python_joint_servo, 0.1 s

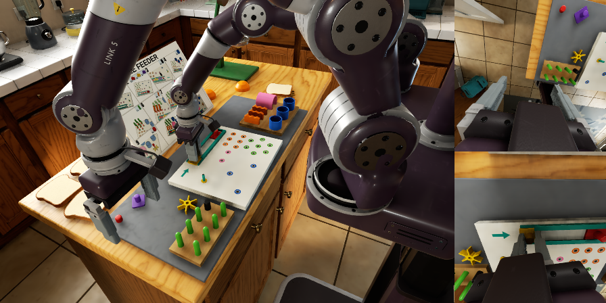R joints -22 66 11 65 1 38 11, 522 4 51, -1 0 -100, 20 -98 0, 21. L joints 28 20 18 106 0 36 -28, 386 364 235, 0 0 -100, 0 -100 0, 94. Torso joints 921. Base. Camera 56 564 640, 41 -66 -63, -87 -48 -6
right.servo_j([-0.392, 1.155, 0.193, 1.139, 0.011, 0.662, 0.184])
right.gripper.move(0.021)
left.servo_j([0.493, 0.350, 0.313, 1.844, 0.001, 0.635, -0.494])
left.gripper.move(0.094)
torso.move(0.921)
base.move(0.000, 0.000, 0.000)

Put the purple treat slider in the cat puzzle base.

right.servo_j([-0.392, 1.147, 0.193, 1.145, 0.010, 0.664, 0.185])
